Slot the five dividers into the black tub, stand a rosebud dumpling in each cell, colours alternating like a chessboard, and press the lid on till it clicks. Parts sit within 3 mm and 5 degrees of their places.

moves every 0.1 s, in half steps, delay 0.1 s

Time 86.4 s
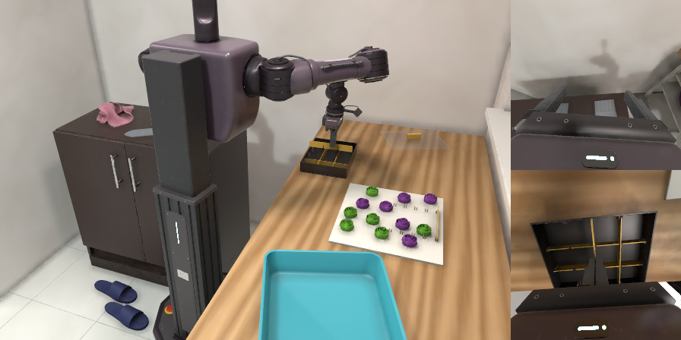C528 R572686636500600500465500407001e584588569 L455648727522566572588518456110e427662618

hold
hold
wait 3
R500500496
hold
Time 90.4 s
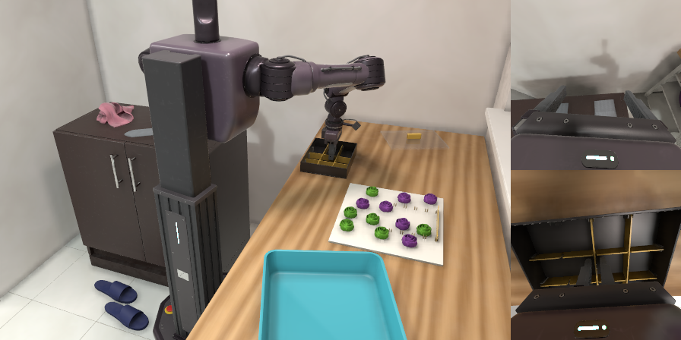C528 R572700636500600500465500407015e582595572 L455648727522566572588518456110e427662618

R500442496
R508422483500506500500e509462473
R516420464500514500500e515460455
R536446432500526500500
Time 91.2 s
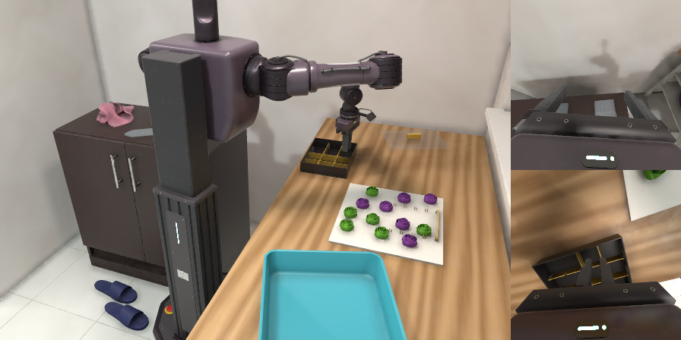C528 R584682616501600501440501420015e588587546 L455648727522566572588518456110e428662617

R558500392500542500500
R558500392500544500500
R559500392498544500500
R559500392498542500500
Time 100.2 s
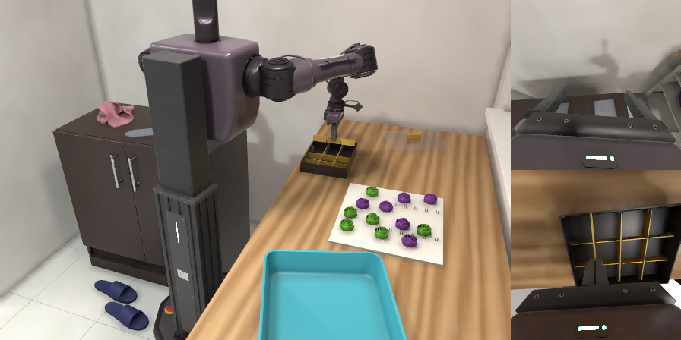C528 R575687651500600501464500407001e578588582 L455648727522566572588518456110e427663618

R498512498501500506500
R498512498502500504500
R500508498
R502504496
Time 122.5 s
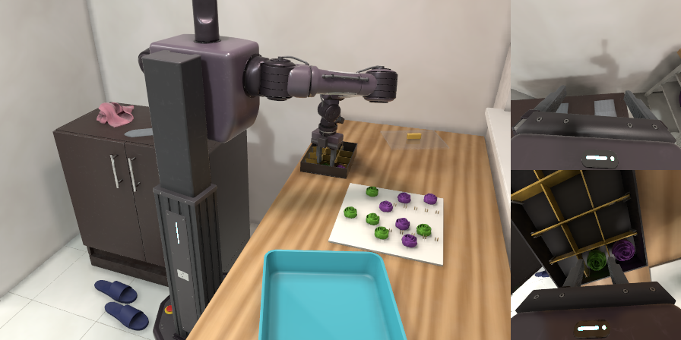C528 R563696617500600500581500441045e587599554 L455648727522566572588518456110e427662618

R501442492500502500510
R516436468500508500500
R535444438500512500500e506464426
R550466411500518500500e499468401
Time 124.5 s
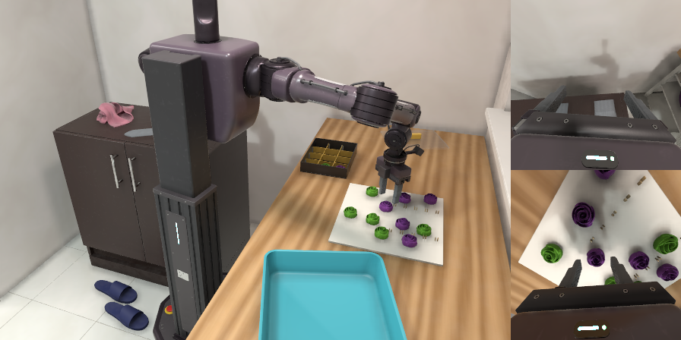C528 R604691547500600500541500409055e566590491 L455648727522566572588518456110e428662618

hold
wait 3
R496498502
hold
hold
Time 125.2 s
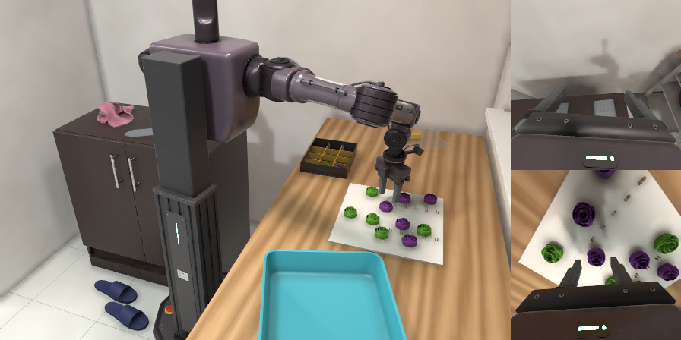C528 R603691547500600500541500409055e566590491 L455648727522566572588518456110e427662618

R498498500
hold
R498508500
R498526498
R498536498500500500497
R498536500
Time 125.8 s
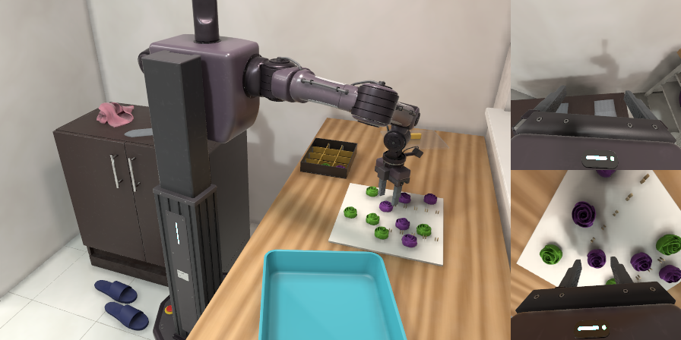C528 R603693547500600500541500409055e567590492 L455648727522566572588518456110e427662618

R498526500
R498510500500500498496
hold
R496496498500500500497
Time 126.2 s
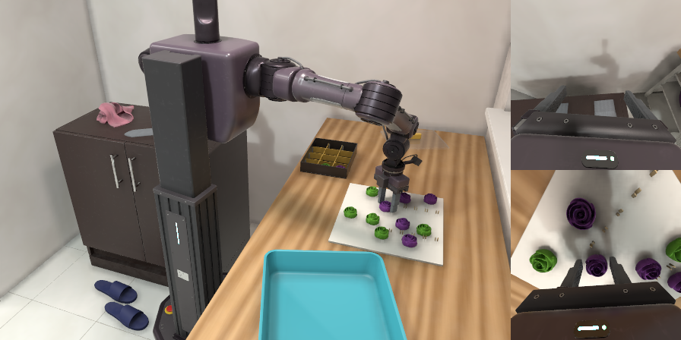C528 R604700547500600500541500409051e569590495 L455648727522566572588518456110e427662618

hold
R498498500502500500497
hold
R498498498500500500497
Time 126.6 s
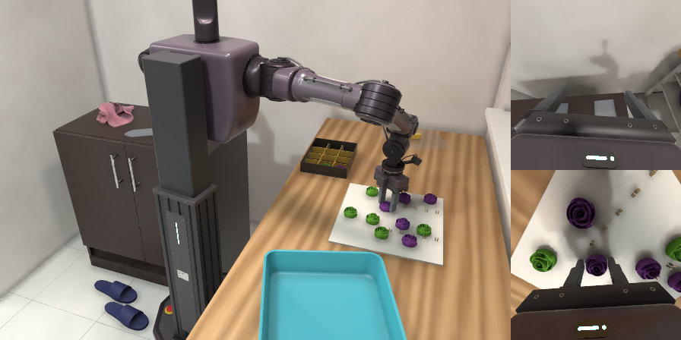C528 R603700547500600500541500409045e569590494 L455648727522566572588518456110e427662618

hold
R498498500500500500497
hold
hold
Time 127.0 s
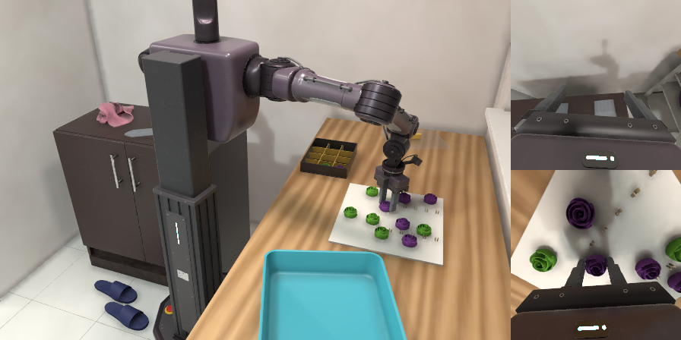C528 R604700547500600500541500409040e569590494 L455648727522566572588518456110e427662618

hold
R496498500500500498497
R496498500500500498496
hold
R498498500
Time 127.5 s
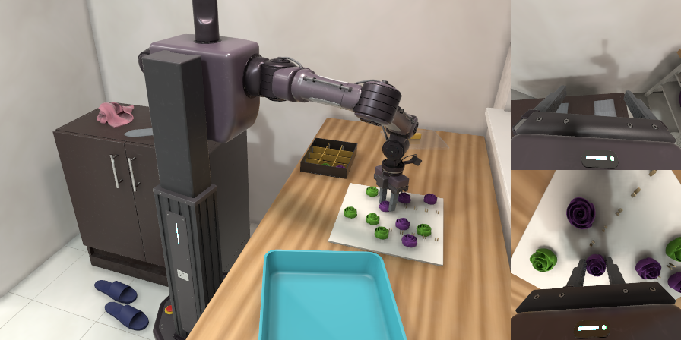C528 R603700547501600500541500409037e569590494 L455648727522566572588518456110e427662618

R498484500
R498456500
R491432509500500500497
R481418522500500500496
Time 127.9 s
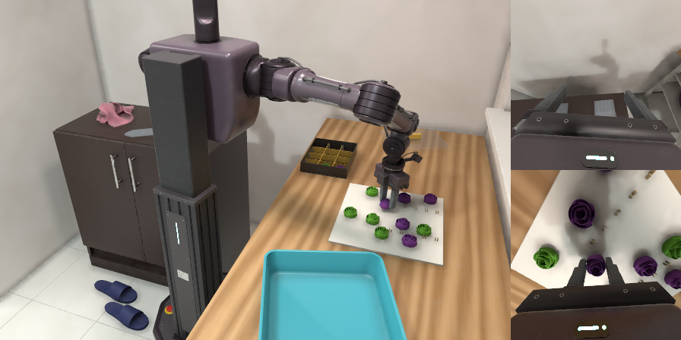C528 R603695547500600501541500409036e567590492 L455648727522566572588518456110e427662618

R464432548500500500509
R443466578498502502497
R428492599498500502496
R424500604500500500509
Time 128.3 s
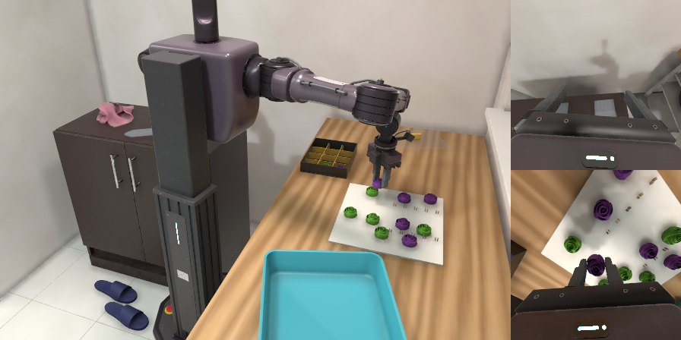C528 R598683555501600501541500409033e569590494 L455648726522566572588518456110e428662618

R424500602
R424498600
R424498600500500500509
R424500600e543504620 Le502498502
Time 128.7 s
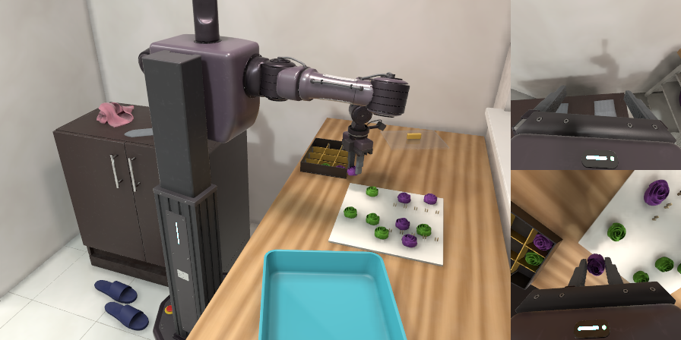C528 R579683581501600500541500409033e580591511 L455648727522566572588518456110e427662618

R426500602
R428498605502500500500
R424500600e509490634
R425500596e497474636
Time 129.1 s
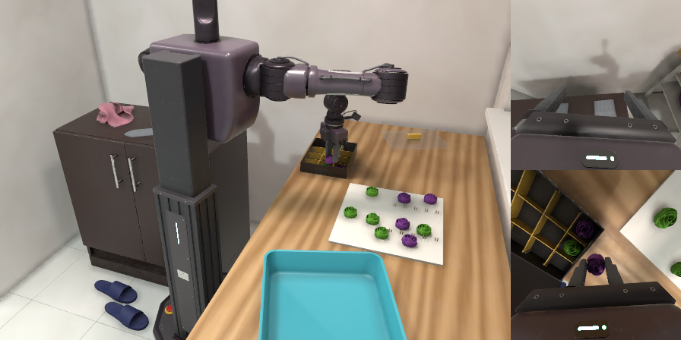C528 R563683604500600500541500409033e588593539 L455648727522566572588518456110e427662618

R441504580e485474613
R462518550e483492577
R481520524
R491510507
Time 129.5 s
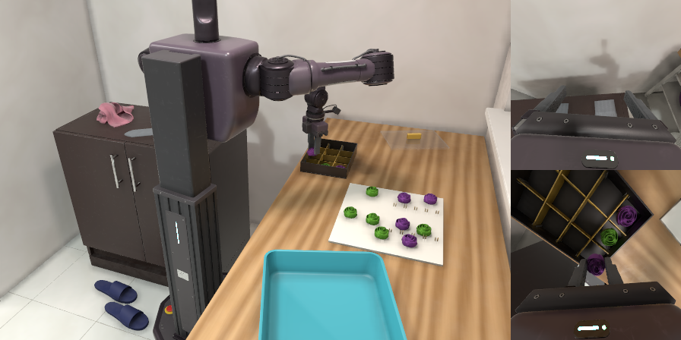C528 R551685622501600500541500409033e585589563 L455648727522566572588518456110e427662618

hold
hold
hold
hold
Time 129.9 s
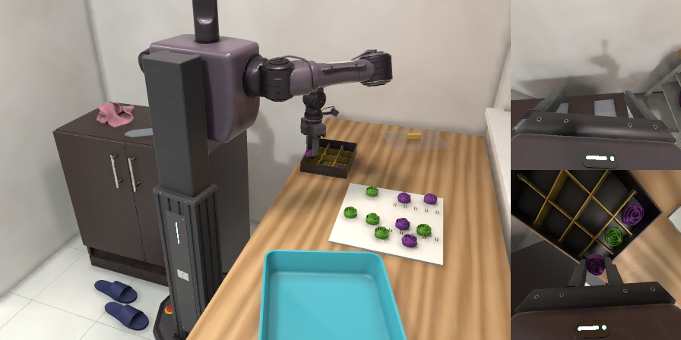C528 R550687623500600500541500409033e585589565 L455648727522566572588518456110e427663618

R500498498
R500500498
R500512496
R498526496
R498528498
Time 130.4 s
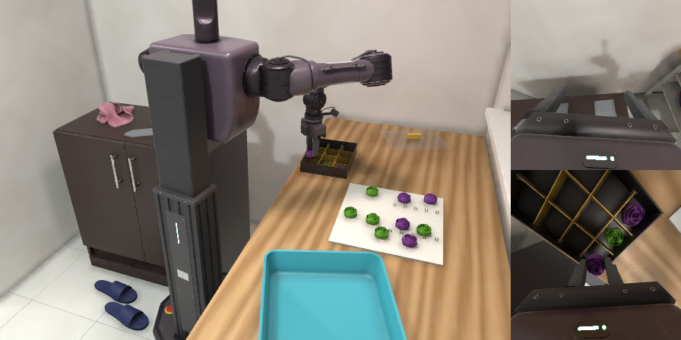C528 R550688622500600500541500409033e585590565 L455648727522566572588518456110e427663618

R500526498
R500524498
R498522498
R498512498
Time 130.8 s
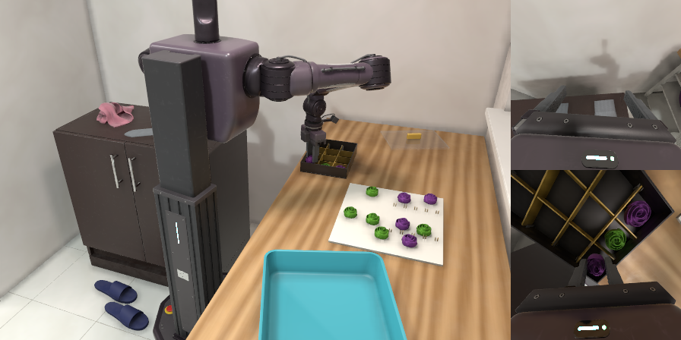C528 R550694622500600500541500409033e585593566 L455648727522566572588518456110e427663618

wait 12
R498498500
hold
hold
R498500498500500500512
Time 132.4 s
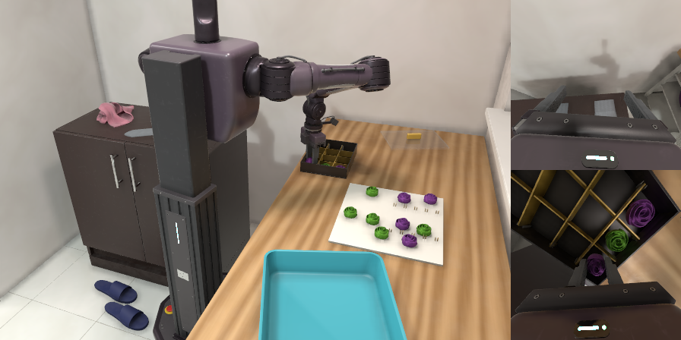C528 R550696622500600500541500409033e585594566 L455648727522566572588518456110e427663618

hold
hold
hold
hold
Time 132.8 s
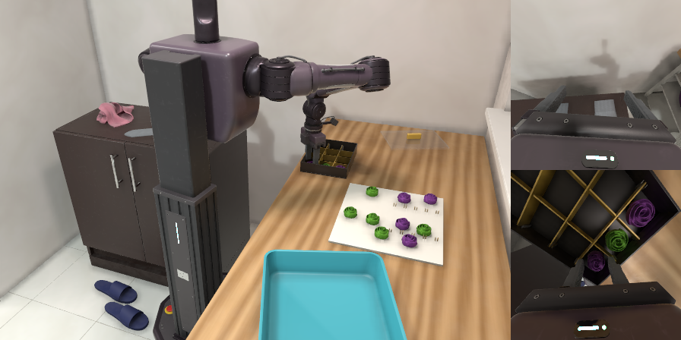C528 R550696622500600500541500409045e585594566 L455648727522566572588518456110e427663618

hold
R500472500
R501446494500502500509
R505436470500504500500
R513440441500504500500
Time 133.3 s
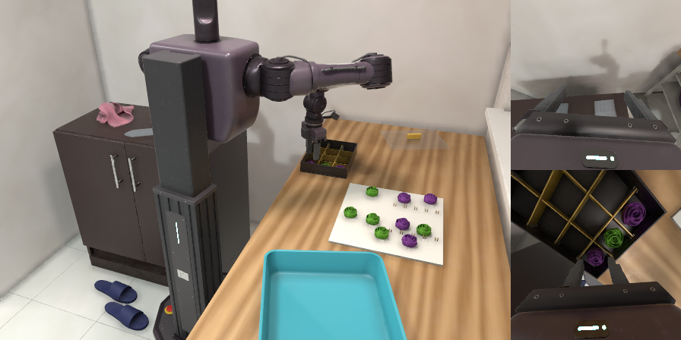C528 R550689621500600500540500408045e585592564 L455648727522566572588518456110e427663618

R522464412500506500500
R528490392498510500500
R529500385498510500500
R529502385500510500500
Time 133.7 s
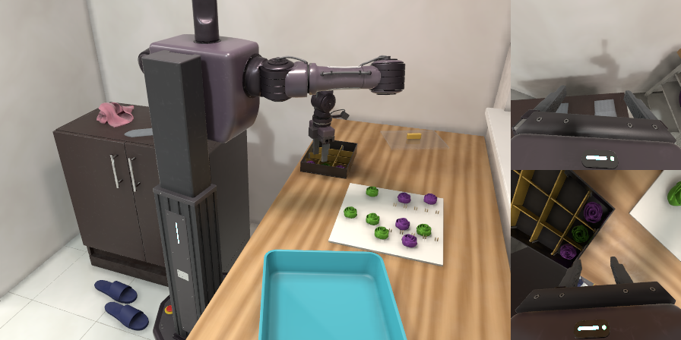C528 R555682604500600500535500406054e588589543 L455648727522566572588518456110e427663618

R529502385500510500500
R527500384498510500500
R527500384498510500500
R527502386500510500500
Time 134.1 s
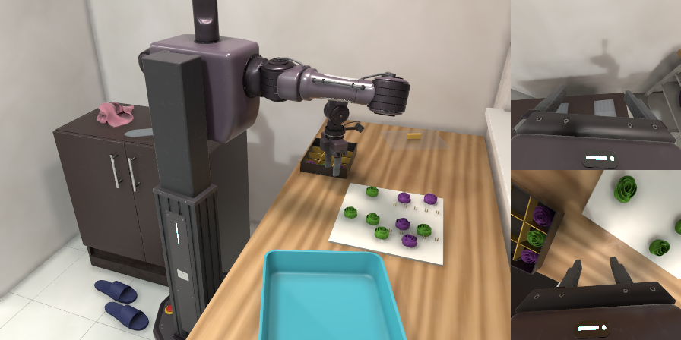C528 R563683575500600500527500404054e580592511 L455648727522566572588518456110e427662618

R527502386500512500500e402492384
R527502386500512500500e403462411
R526508392498510498500
R525518406498508498500
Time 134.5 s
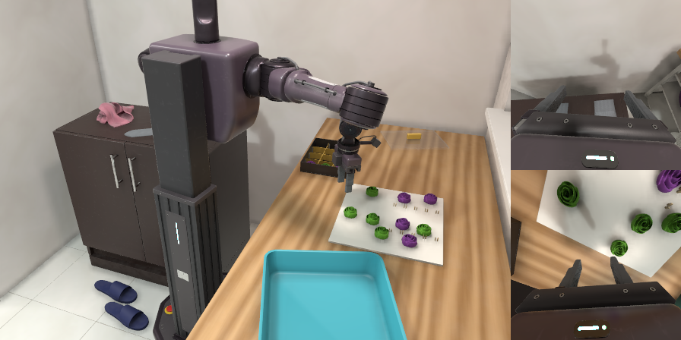C528 R569684550500600501519501402054e559588484 L455648726522566572588518456110e428662618

R517532442
R505538474500502500500
R501526492
hold
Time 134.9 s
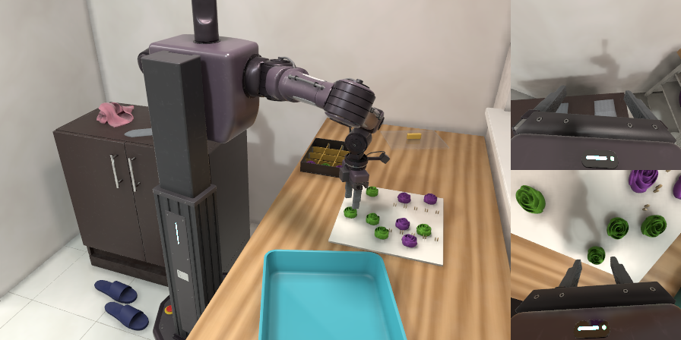C528 R572691539500600500516500401054e549584479 L455648727522566572588518456110e428662618

R496498500
hold
hold
hold
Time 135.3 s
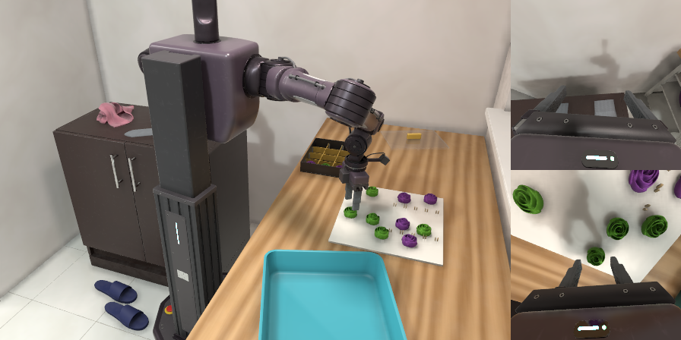C528 R572691539500600500516500401054e549584479 L455648727522566572588518456110e428662618

hold
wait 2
R496498502
hold
hold
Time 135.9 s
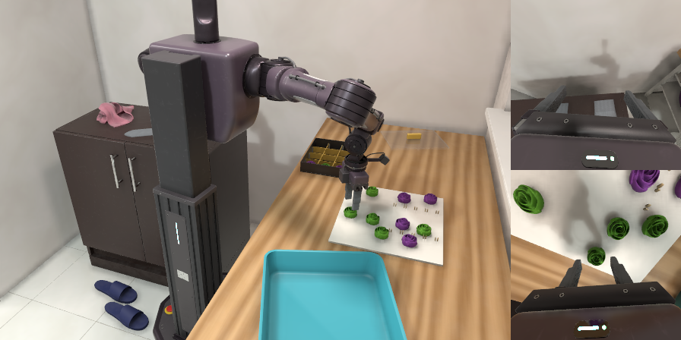C528 R572691539500600500516500401054e550584479 L455648727522566572588518456110e428662618

hold
R496518498
R496536498500500500497e515510508
R496538500
R498532502
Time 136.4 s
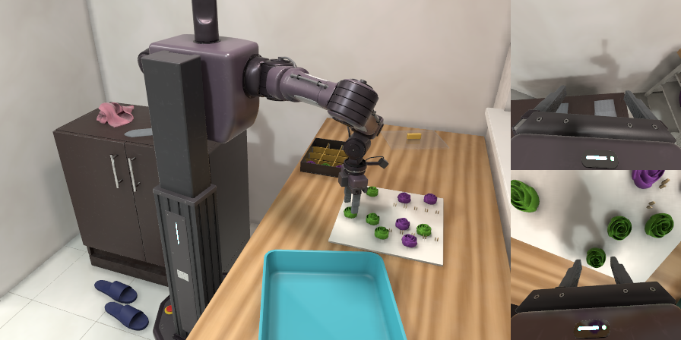C528 R572695539500600500516500401054e551585480 L455648727522566572588518456110e428662618

R498518498
hold
hold
R496498500
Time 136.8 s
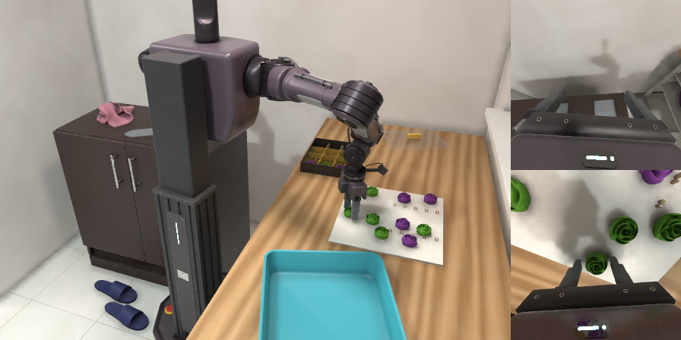C528 R572700539500600500516500401054e554586481 L455648727522566572588518456110e428662618

hold
R498498500500500500497
hold
R498498500500500500497
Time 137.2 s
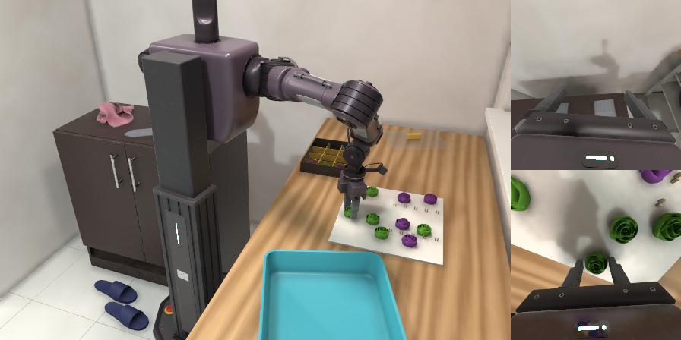C528 R572700539500600500516500401048e554586481 L455648727522566572588518456110e428662618

hold
R498498500500500498497
hold
R496500498500500500497
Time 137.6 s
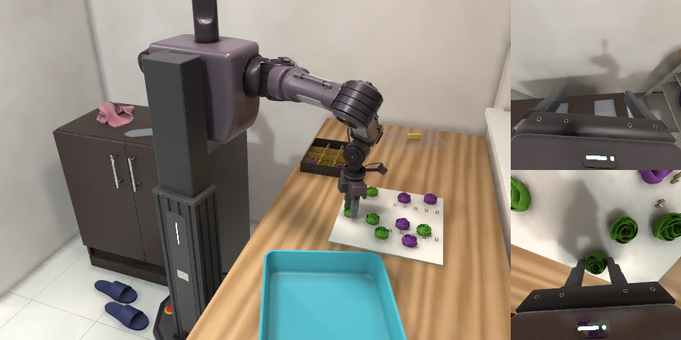C528 R572700539500600500516500401042e554586481 L455648727522566572588518456110e428662618

hold
hold
R498500500500500500497
hold
hold
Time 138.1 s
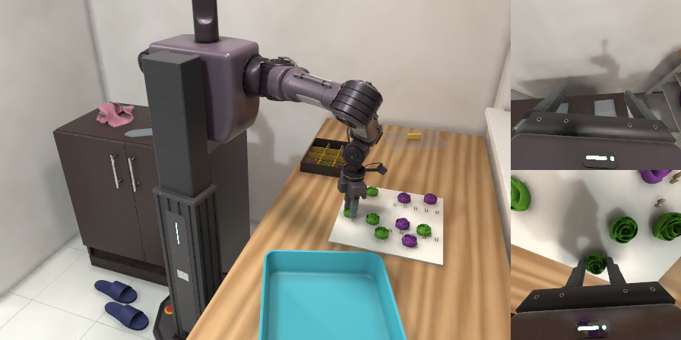C528 R572700539500600500516500401039e554586481 L455648727522566572588518456110e428662618

hold
R498474500500500500497
R498446502500500500496
R498426514500500500509e479496488
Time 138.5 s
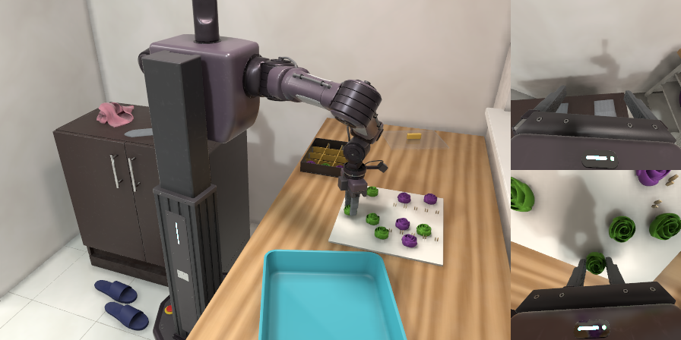C528 R572698539500600500516500401036e553585481 L455648727522566572588518456110e428662618

R500420532500500500497e502508502
R506446569500500500496e554516534
R510478604500500500509e599526570
R515494620
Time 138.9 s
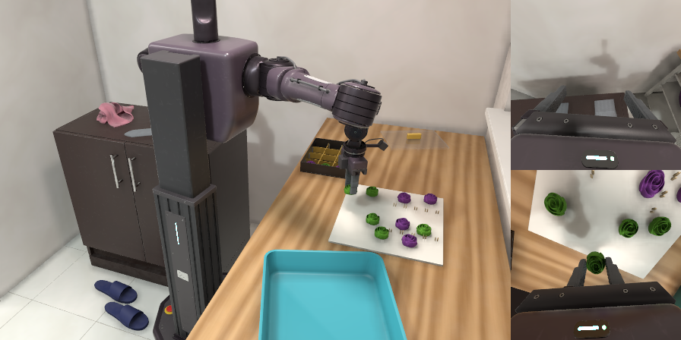C528 R572683550500600500516500401035e554586481 L455648726522566572588518456110e428662618

R512498622
R511498620500500500497
R509498618
R509498618
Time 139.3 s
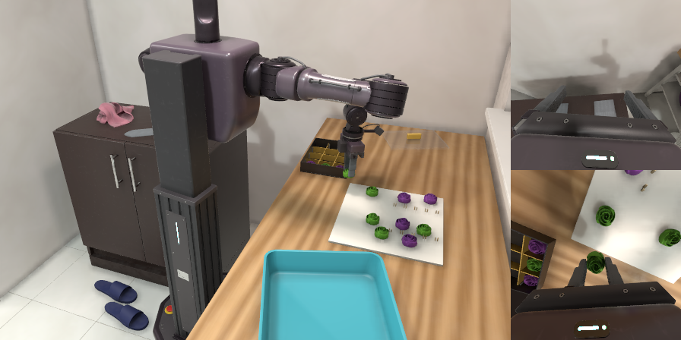C528 R576683574500600500516500401034e577591505 L456648727522566572588518456110e428662618

R509498618502500498509
R511500618502500498509
R511498618500500500497e520502623
R509498614500500500496e509494618
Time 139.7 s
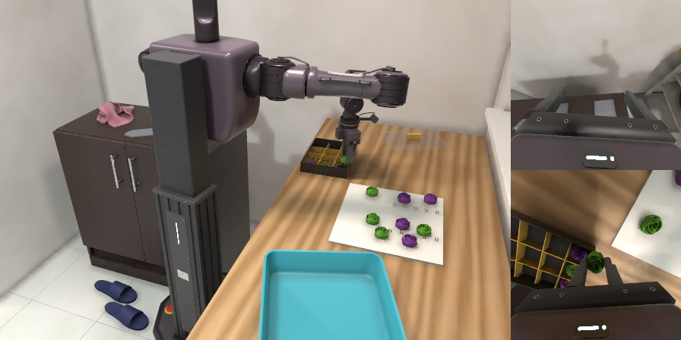C528 R579683604500600500516500401032e587593531 L455648727522566572588518456110e428662618

R510500606502500498509e500488609
R506512573e495496582
R503520541
R500516514
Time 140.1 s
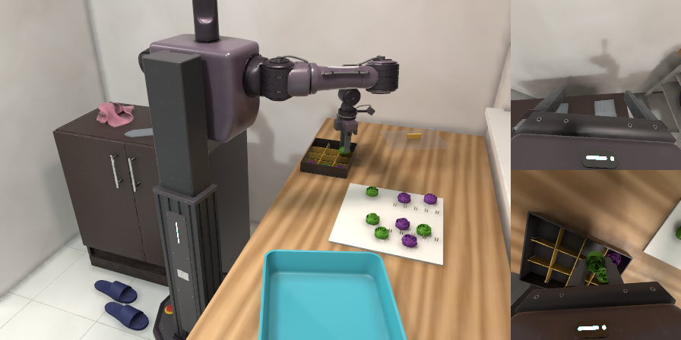C528 R581685624500600500516500401034e587592554 L455648727522566572588518456110e427662618

hold
R498498498
hold
hold
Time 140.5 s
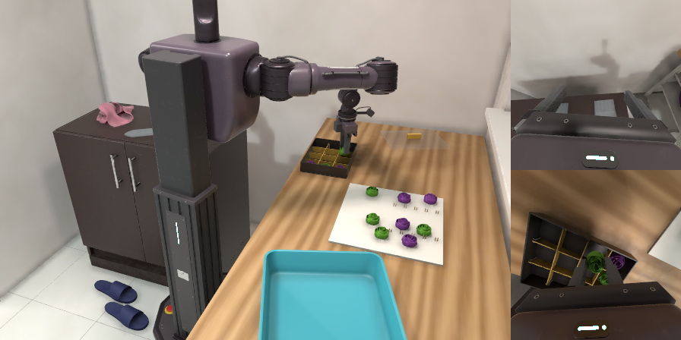C528 R581687625500600500516500401033e587593556 L455648727522566572588518456110e427662618

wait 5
R498498498
hold
hold
R494502497
R492508497
R494522497
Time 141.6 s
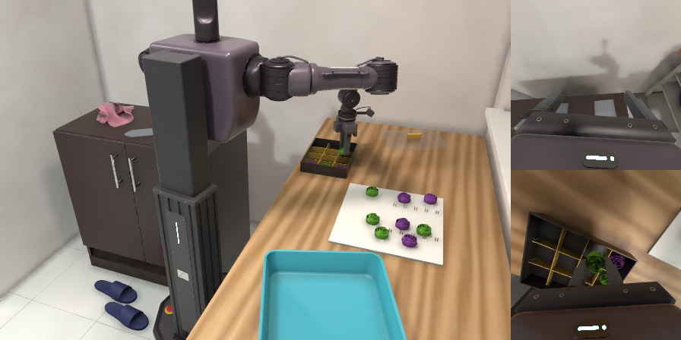C528 R581687625500600500516500401033e587593556 L455648727522566572588518456110e427662618

R498532498
R498536498
R498532500
R498518498
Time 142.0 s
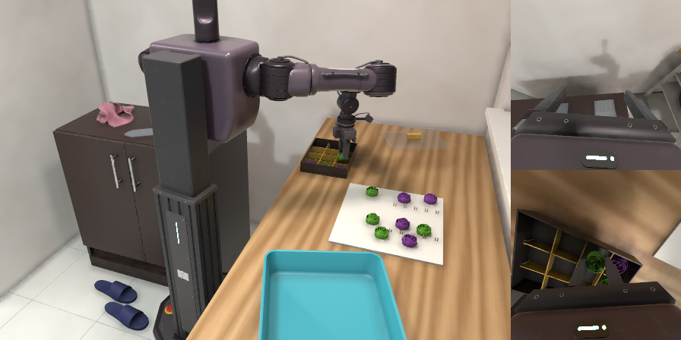C528 R581694625500600500515500401033e587596557 L455648727522566572588518456110e427662618

hold
hold
hold
hold
